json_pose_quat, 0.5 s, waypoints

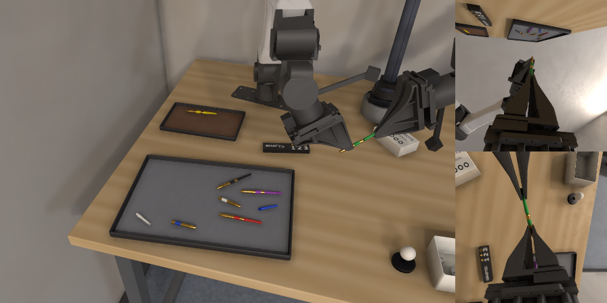R 326 -35 920, 1 53 -85, 83 47 30, 6. L 291 15 939, 56 -78 -30, 83 54 15, 3. Camera 958 12 1398, -69 -33 -64, -43 90 0
{"right": {"position": [0.326, -0.035, 0.920], "rotation": [0.126, -0.456, -0.847, -0.244], "gripper": 0.006}, "left": {"position": [0.291, 0.015, 0.939], "rotation": [0.547, 0.422, 0.686, -0.229], "gripper": 0.003}}

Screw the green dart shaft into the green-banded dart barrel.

{"right": {"position": [0.326, -0.036, 0.919], "rotation": [0.127, -0.457, -0.847, -0.241], "gripper": 0.001}, "left": {"position": [0.295, 0.016, 0.940], "rotation": [0.551, 0.763, 0.339, 0.005], "gripper": 0.000}}
